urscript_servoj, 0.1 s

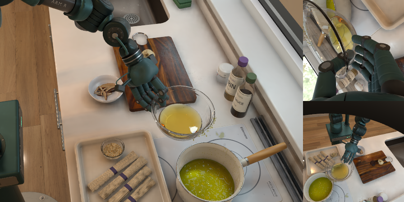R joints -11 21 112 38 20 -141, 604 -80 156, 43 -50 -75, -49 57 -66, 1, tips 0 -9 143, 35 5 145, 12 10 145, -12 9 145, -35 3 144. Camera 357 -766 999, 20 62 -76, 97 -24 6
servoj([-0.1984, 0.3667, 1.9508, 0.6584, 0.3416, -2.4667])
rq_move(254)
set_thumb([0.000, -0.009, 0.143])
set_index([0.035, 0.005, 0.145])
set_middle([0.012, 0.010, 0.145])
set_ring([-0.012, 0.009, 0.145])
set_little([-0.035, 0.003, 0.144])

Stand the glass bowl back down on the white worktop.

servoj([-0.3094, 0.4267, 1.9487, 0.7303, 0.3437, -2.3494])
rq_move(255)
set_thumb([0.000, 0.009, 0.134])
set_index([0.035, -0.004, 0.141])
set_middle([0.012, -0.002, 0.140])
set_ring([-0.012, -0.002, 0.140])
set_little([-0.035, -0.005, 0.141])
